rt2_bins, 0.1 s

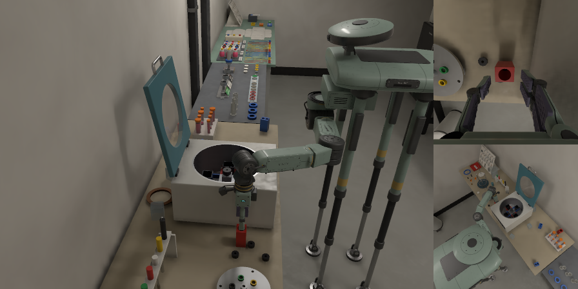R 541 548 120, 0 0 -100, 4 -100 0, 59. Base. Camera 501 1542 1036, 11 -85 -52, -99 -13 0

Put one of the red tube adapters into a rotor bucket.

0 128 128 120 128 128 128 131 128 128 128
